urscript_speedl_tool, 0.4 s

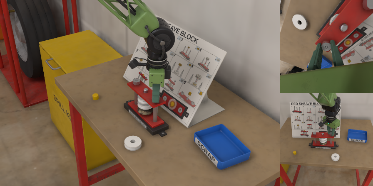R 59 734 1026, 0 100 0, 3 0 100, 25. Base. Camera 857, 0 57 82, 100 -1 0

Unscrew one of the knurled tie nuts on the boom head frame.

speedl(in_tool([0.000, 0.002, 0.000, 0.00, 0.00, 0.73]), a=5)
rq_move(169)
set_base([0.000, 0.000, 0.000])
